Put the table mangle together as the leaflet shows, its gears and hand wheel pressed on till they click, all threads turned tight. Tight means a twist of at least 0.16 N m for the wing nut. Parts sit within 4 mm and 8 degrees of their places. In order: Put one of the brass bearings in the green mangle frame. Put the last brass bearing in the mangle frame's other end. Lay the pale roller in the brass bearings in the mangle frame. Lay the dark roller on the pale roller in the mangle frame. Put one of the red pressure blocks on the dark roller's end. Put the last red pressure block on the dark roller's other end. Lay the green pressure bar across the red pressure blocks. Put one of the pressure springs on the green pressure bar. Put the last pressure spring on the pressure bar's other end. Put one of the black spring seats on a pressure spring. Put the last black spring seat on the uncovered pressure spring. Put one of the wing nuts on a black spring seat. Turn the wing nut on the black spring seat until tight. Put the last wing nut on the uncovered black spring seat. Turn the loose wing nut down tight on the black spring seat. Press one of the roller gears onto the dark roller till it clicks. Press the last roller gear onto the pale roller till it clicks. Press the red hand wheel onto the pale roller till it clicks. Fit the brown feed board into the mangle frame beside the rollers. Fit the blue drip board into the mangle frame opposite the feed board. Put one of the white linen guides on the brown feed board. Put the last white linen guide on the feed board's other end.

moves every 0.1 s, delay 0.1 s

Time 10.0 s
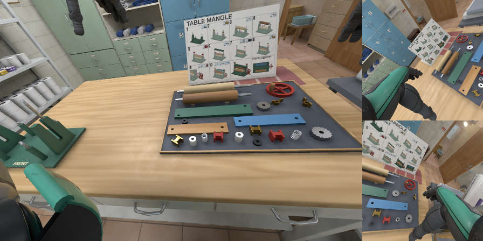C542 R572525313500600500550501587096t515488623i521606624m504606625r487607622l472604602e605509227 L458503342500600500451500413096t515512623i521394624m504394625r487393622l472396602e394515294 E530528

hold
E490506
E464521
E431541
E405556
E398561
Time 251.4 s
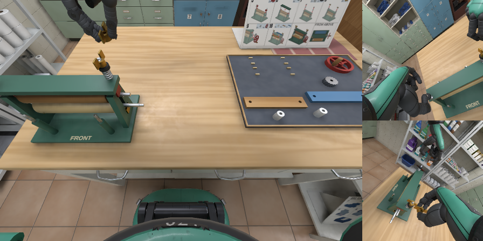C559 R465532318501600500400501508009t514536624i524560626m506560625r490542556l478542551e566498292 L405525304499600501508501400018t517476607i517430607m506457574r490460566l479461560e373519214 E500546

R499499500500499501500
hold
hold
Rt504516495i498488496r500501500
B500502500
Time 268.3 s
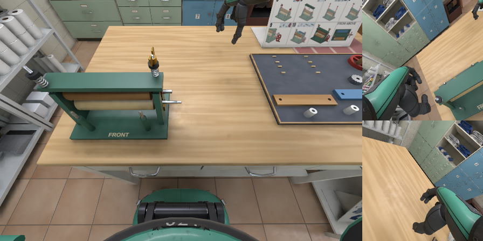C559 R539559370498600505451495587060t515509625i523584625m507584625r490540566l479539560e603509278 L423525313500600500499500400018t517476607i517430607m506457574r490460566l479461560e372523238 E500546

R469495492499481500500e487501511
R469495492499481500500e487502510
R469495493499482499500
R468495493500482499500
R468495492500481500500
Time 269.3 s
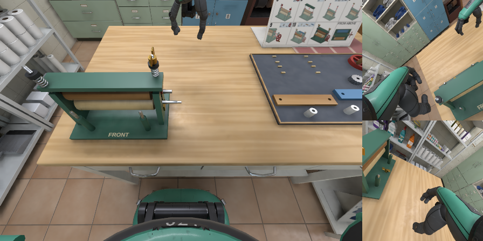C559 R505554363499600500407499536060t515509625i523584625m507584625r490540566l479539560e584513292 L423525312500600500499500400018t517476607i517430607m506457574r490460566l479461560e372523238 E500546

R469495492500482499500e469502510
R471496493500483499500e468503509
R474495494500484500500e470502506
R480497495500488500500e476502504
R487498497500492500500e482501503
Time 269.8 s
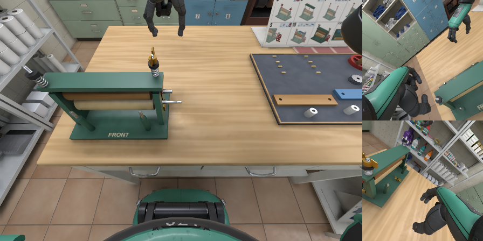C559 R490552359500600500400500505060t515509625i523584625m507584625r490540566l479539560e568514297 L423525312500600500499500400018t517476607i517430607m506457574r490460566l479461560e372523238 E500546

R494499498500496500500
R498499499
hold
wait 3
L501500500
hold
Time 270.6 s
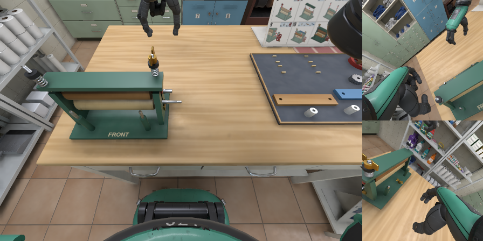C559 R488552359500600500400500500060t515509625i523584625m507584625r490540566l479539560e563514297 L423525312500600500499500400018t517476607i517430607m506457574r490460566l479461560e372523238 E500546

hold
hold
B500502500
B498510500
B495521501
R496499499500500499500 L496500499500500499500 B493532501
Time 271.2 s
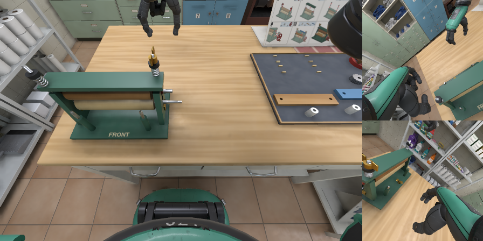C559 R487552359499600500400499500060t515509625i523584625m507584625r490540566l479539560e562514297 L423524312499600500499500400018t517476607i517430607m506457574r490460566l479461560e371523238 E500546

B492540502
B491546502
B490548502
B490548501
B491544501
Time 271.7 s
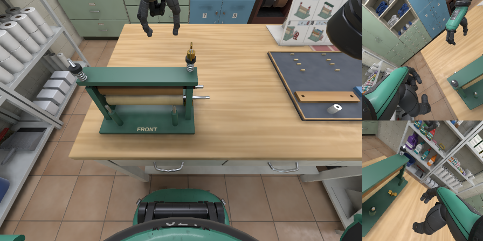C559 R488552359500600500400500500060t515509625i523584625m507584625r490540566l479539560e560514297 L423525313500600500499500400018t517476607i517430607m506457574r490460566l479461560e370523238 E500546

B492538501
B494529502
B496518501
hold
hold
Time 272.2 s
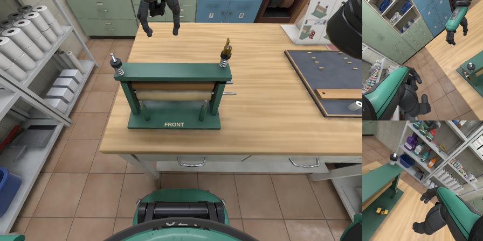C559 R488551359501600500400501500060t515509625i523584625m507584625r490540566l479539560e564514297 L423525312501600500499500400018t517476607i517430607m506457574r490460566l479461560e373523238 E500546

hold
hold
hold
R500503497496502501500t500503499i500496500m500496500
R503508494492503503500t500508499i500495500m500491500
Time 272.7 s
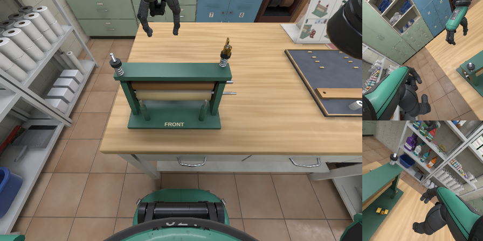C559 R488551359500600500400500500060t515509625i523584625m507584625r490540566l479539560e563514297 L423525312500600500499500400018t517476607i517430607m506457574r490460566l479461560e373523238 E500546

R505512492489504505500t500510500i500495500m500495500
R505513491488505505500t500504500i500495500m500495500
R504513490487505505500t500503500i500495500m500497500
R504514490486505505500t500499500i501500500m500499500
R504515489486505505500t501505500i500498500m500498500r500500499l500500499
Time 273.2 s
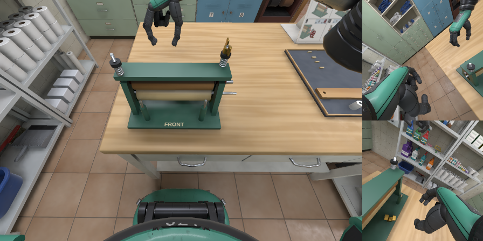C559 R489557354492598482401493508044t515517624i523577625m507576625r490540566l479539560e567520298 L423525312500600500499500400018t517476607i517430607m506457574r490460566l479461560e372523238 E500546

R504514490487505505500t500501500i500498500r499500500
R504513490488505505500t500504500m500498500
R504513491488505505500t500510498i500494499m500494499r500501498l500501498e510511498
R503511492490504504500t500499500i500499500m500500501r500500501l500500501
R502507495493503503500i500501500m500501500r500500501l500500501
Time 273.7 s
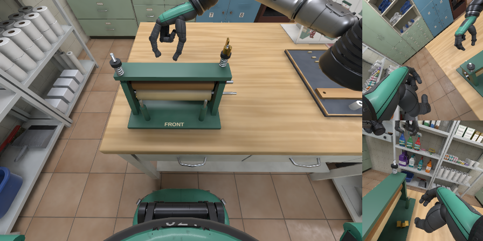C559 R490564348480590461403488520036t515522624i524573625m507573625r490540565l479539559e572527297 L423525312500600500499500400018t517476607i517430607m506457574r490460566l479461560e372523238 E500546

R501503497
hold
R500500499500500500500m500501500
hold
R499502499
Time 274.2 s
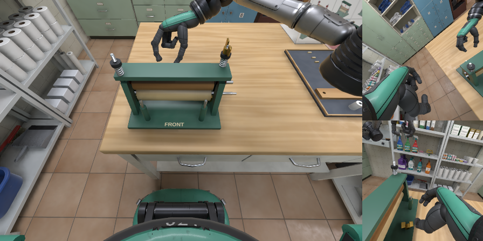C559 R491567346477587456404486523040t515519624i524574625m507574625r490540566l478539560e574529296 L423525313500600500499500400018t517476607i517430607m506457574r490460566l479461560e372523238 E500546

R497510495
R495520490
R495527488
R495527489
R496523492
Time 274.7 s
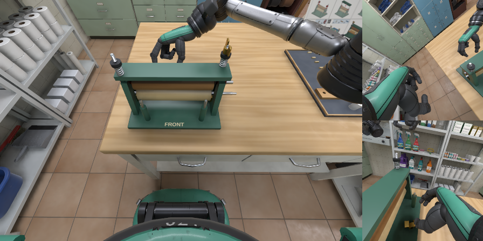C559 R489575342477587456404486523040t515519624i524574625m507574625r490540566l478539560e575533296 L423525313500600500499500400018t517476607i517430607m506457574r490460566l479461560e372523238 E500546

R498517496
R500509499
R500503500
hold
hold
R499503499e501498500
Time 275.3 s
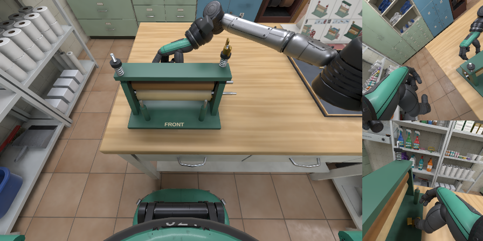C559 R488582341477587456404486523040t515519624i524574625m507574625r490540566l478539560e576537295 L423525313500600500499500400018t517476607i517430607m506457574r490460566l479461560e372523238 E500546

R499506499e501500499
R500506499e501502499
Re501502499
R501504499
hold
R502503500t498498500
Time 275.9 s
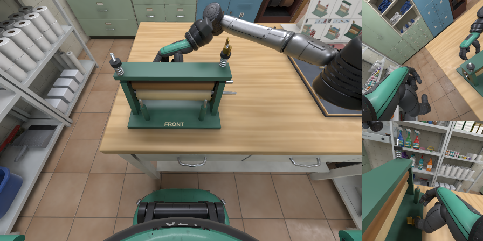C559 R488583341477587456404486523039t516521624i524574625m507574625r490540566l478539560e576537295 L423524312500600500499500400018t517476607i517430607m506457574r490460566l479461560e372523239 E500546

R502503500500501501500t497498501
R503503500t497497501
Rt496496501
R503503500
R503503500t495494500
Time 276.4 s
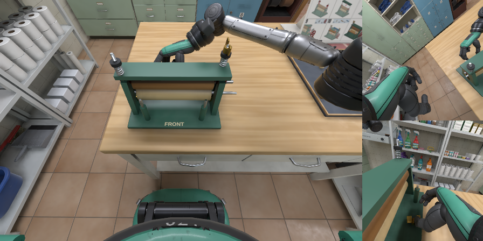C559 R489583341476587456404486524037t517522624i524574625m507574625r490540566l478539560e577537295 L423524312500600500499500400018t517476607i517430607m506457574r490460566l479461560e372523239 E500546

R503504500
R503504500t496494500
R502503500
R502500500t500499501
R502500500
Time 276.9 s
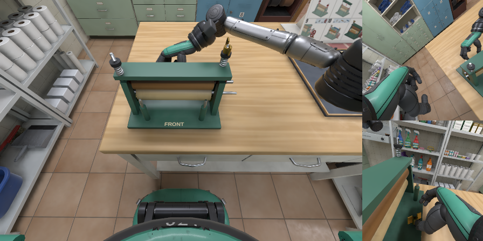C559 R490584341476587456404486524043t512516624i524574625m507574625r490540566l478539560e577537295 L423524312500600500499500400018t517476607i517430607m506457574r490460566l479461560e372523238 E500546

R502500501t502503500
R502501501
R502501501t502503499
R503500500
R502500500t501501500
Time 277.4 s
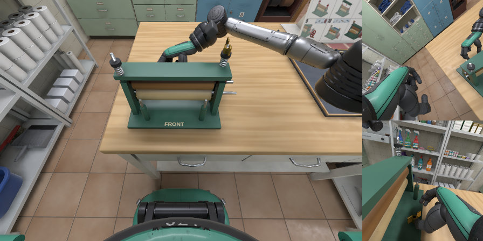C559 R491584341476587456404486524041t514518624i524574625m507574625r490540566l478539560e578538294 L423524312500600500499500400018t517476607i517430607m506457574r490460566l479461560e372523238 E500546

R502501500
R502501501
R504500502
R506500502
R507499502
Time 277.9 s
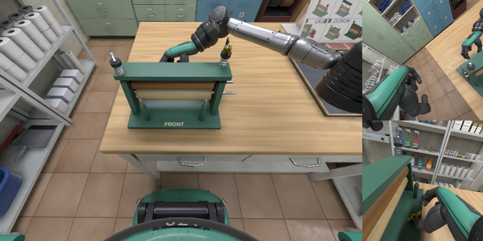C559 R493584342476587456404486524040t515519624i524574625m507574625r490540566l478539560e578538294 L423524312500600500499500400018t517476607i517430607m506457574r490460566l479461560e372523238 E500546

R506497502
R505490504
R504484506
R504479508e496488503
R505479508e495487503
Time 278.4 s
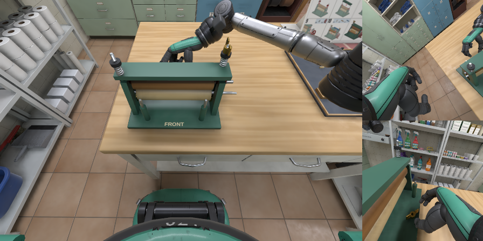C559 R495581344476587456404486524040t515519624i524574625m507574625r490540566l478539560e579537294 L423524312500600500499500400018t517476607i517430607m506457574r490460566l479461560e372523238 E500546

R504482507e496490502
R503487505
R501493503
hold
hold
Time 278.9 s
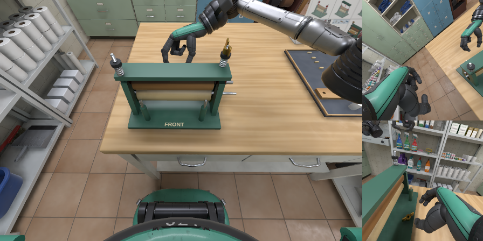C559 R497573347476587456404486524040t515519624i524574625m507574625r490540566l478539560e577533295 L423525313500600500499500400018t517476607i517430607m506457574r490460566l479461560e372523238 E500546

hold
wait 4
R499500498502495500500t500505500i500496500m500496500
R499501497504491500500
R498501497505488500500i500496500m500496500
R498501496506487499500t500503500i500496500m500496500
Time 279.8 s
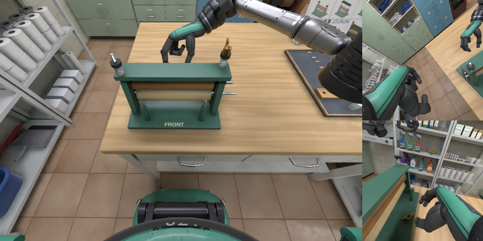C559 R497574347479588457403485518034t515523624i524572625m507572625r490540566l478539560e575533296 L423525313500600500499500400018t517476607i517430607m506457574r490460566l479461560e372523238 E500546

R498501496507486499500t500504499i500498500m500498500r500500499
R499501496507486500500t500501500r501500500
R499501495507486500500t500503500i500499500m500499500r500500499
R499501495507486500500t501509498i500496499m500496499r500500498l501500498
R498500495507486500500t500501500i500499500m500499500r499500500l501500500
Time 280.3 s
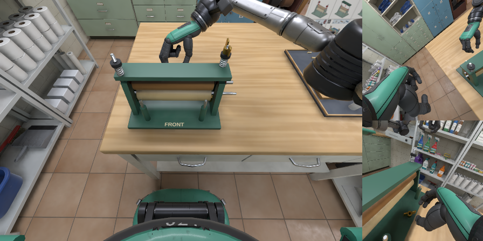C559 R497574345488592463401485494027t515526624i524568625m507569625r490540566l478539560e569533297 L423525313500600500499500400018t517476607i517430607m506457574r490460566l479461560e372523238 E500546

R498501495506486499500t500498500r500500501
R498501495507486499500l500500501e490494502
R498501496507486500500t500497501e491493501
R499501496507487500500
R499501495506487500500
